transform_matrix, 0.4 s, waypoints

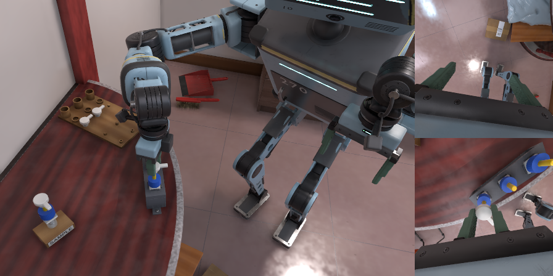R 583 -185 144, 1 0 -100, -89 -46 -1, 30. L 379 206 297, 0 0 -100, 0 -100 0, 110. Base. Camera 961 229 805, -59 -40 -70, -63 77 9
right matrix: 0.455 -0.890 0.009 0.583 -0.890 -0.455 -0.005 -0.185 0.009 -0.006 -1.000 0.144; gripper: 0.030
left matrix: 1.000 0.000 0.000 0.379 0.000 -1.000 0.000 0.206 0.000 0.000 -1.000 0.297; gripper: 0.110
base: 0.000 0.000 0.000

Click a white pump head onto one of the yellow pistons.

right matrix: 0.455 -0.890 0.006 0.583 -0.890 -0.455 -0.005 -0.184 0.007 -0.003 -1.000 0.126; gripper: 0.018
left matrix: 1.000 0.000 0.000 0.380 0.000 -1.000 0.000 0.206 0.000 0.000 -1.000 0.297
